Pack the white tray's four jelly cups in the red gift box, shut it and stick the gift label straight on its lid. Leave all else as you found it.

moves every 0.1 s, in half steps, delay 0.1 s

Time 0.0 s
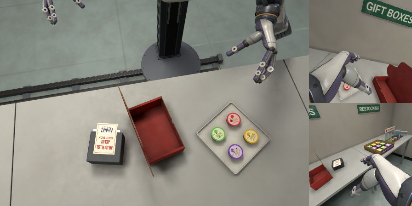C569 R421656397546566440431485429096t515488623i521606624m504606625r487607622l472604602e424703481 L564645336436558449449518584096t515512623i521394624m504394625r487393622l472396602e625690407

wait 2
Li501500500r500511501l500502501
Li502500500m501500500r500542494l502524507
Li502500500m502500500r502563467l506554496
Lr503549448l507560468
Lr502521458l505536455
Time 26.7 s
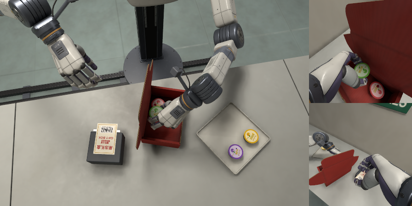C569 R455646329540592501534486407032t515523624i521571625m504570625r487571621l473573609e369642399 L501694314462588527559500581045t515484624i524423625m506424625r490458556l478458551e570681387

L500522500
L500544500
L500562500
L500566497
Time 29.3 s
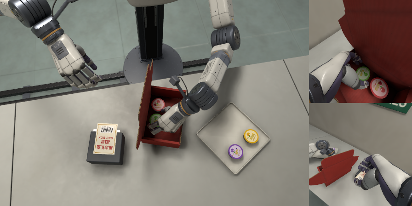C569 R455646329540592501534486407032t515523624i521571625m504570625r487571621l473573609e369642399 L501703314462589527558500581065t515494625i524413626m506413625r490460566l479460559e570685389

L545430492496498493500
L569452488493498490500
L589470486492498489500
L602486485492496486500
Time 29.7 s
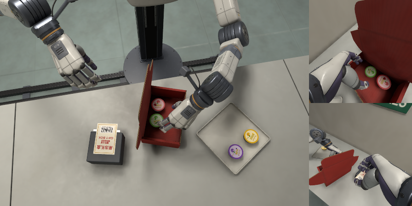C569 R455646329540592501534486407032t515523624i521571625m504570625r487571621l473573609e369642399 L515692311468592522557500582068t515495625i524412626m506412625r490460566l479460559e578679389

L606494483492496486500e555480511
L608502482492496486500
L611504482492496486500
L611504482492498486500
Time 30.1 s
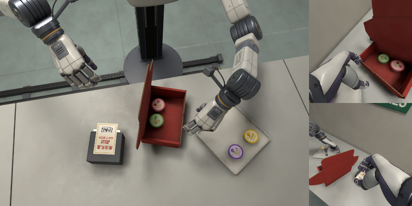C569 R455646329540592501534486407032t515523624i521571625m504570625r487571621l473573609e369642399 L539692307477596515554499584068t515495625i524412626m506412625r490460566l479460559e589676391

L608504482490498487500
L608504482490496487500
L608504482492496486500
L606508483492496486500
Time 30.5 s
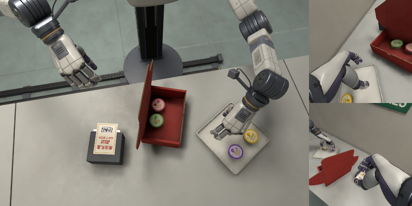C569 R455645329540592501534486407032t515523624i521571625m504570625r487571621l473573609e369642399 L562693304487599509552500585068t515495625i524412626m506412625r490460566l479460559e596673394

L606512483492496486500
L601522483492496486500
L592528483492498489500
L578530486493498490500
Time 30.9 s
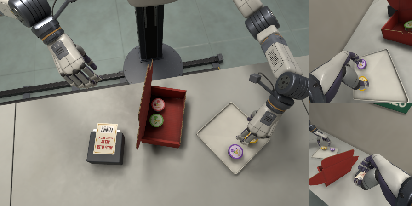C569 R455646329540592501534486407032t515523624i521571625m504570625r487571621l473573609e369642399 L584697300496600503550500586068t515495625i524412626m506412625r490460566l479460559e600670396

L561526491494498491500
L534516495
hold
hold
